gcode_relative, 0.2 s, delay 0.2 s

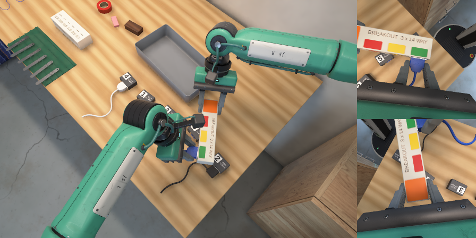R 613 -290 138, -34 36 -87, 75 66 -2, 45. L 554 -158 144, -37 -33 -87, -67 75 0, 30. Camera 427 7 799, 30 -28 -91, -65 -76 2

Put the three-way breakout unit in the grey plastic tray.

T1 G91 G1 X0.1 Y0.3 Z-0.1 A0.0 B0.0 C0.0 S35.1
T2 G91 G1 X0.0 Y0.0 Z0.0 A0.0 B0.0 C0.0 S52.6
